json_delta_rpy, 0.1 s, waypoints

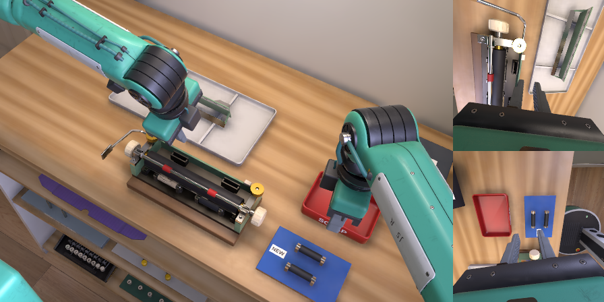R 514 -382 158, -1 0 -100, -98 -17 1, 34. L 544 -65 125, 32 0 -95, 95 1 32, 18. Base. Camera 102 -382 812, 52 27 -81, 51 -86 5

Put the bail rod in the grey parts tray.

{"right": {"position": {"x": 0.1, "y": 0.4, "z": -0.7}}, "left": {"position": {"x": -70.3, "y": -45.8, "z": 1.0}, "rotation": {"roll": -0.2, "pitch": 1.4, "yaw": 0.1}}, "base": {"forward": -0.6, "left": 0.2, "turn_left": 0.0}}
